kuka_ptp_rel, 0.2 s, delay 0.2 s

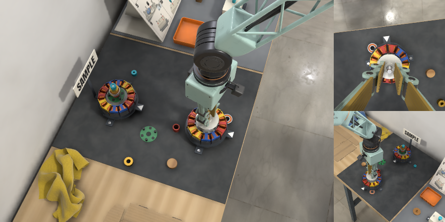R joints -11 46 97 0 37 -154, 831 153 107, 0 0 -100, 26 97 0, 26. Torso joints 165. Camera 731 649 1131, 19 -41 -89, -94 -33 -5

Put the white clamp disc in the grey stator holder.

PTP_REL {A1 -0.01, A2 0.74, A3 0.11, A4 0.00, A5 -0.85, A6 0.01}
GRIP(16.5)
